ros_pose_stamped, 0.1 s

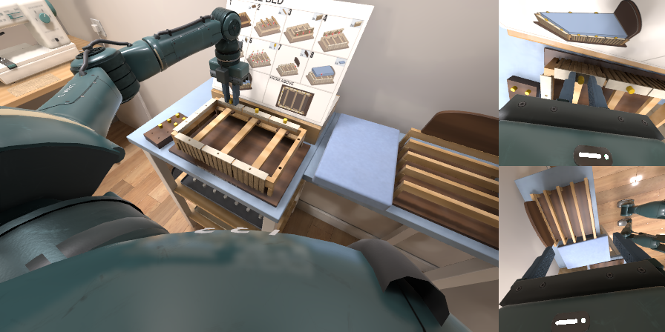R 548 -258 350, 0 0 -100, -100 0 0, 110. L 554 388 93, -1 -1 -100, 0 -100 1, 24. Base. Head 31 52. Camera 94 39 464, 53 32 -78, 52 -85 0
right_pose: {position: {x: 0.5481, y: -0.2581, z: 0.3498}, orientation: {x: 0.708, y: -0.706, z: 0.002, w: 0.001}}
right_gripper: {position: 0.1100}
left_pose: {position: {x: 0.5537, y: 0.3879, z: 0.0931}, orientation: {x: 1.000, y: 0.002, z: -0.005, w: 0.004}}
left_gripper: {position: 0.0240}
base: {forward: 0.0000, left: 0.0000, turn_left: 0.000}
head: {pan: 0.548, tilt: 0.900}

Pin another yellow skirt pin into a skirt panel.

right_pose: {position: {x: 0.5482, y: -0.2578, z: 0.3501}, orientation: {x: 0.708, y: -0.706, z: 0.002, w: 0.001}}
left_pose: {position: {x: 0.5528, y: 0.3903, z: 0.1071}, orientation: {x: 1.000, y: 0.003, z: -0.006, w: 0.004}}
left_gripper: {position: 0.0244}
base: {forward: 0.0001, left: -0.0001, turn_left: 0.000}
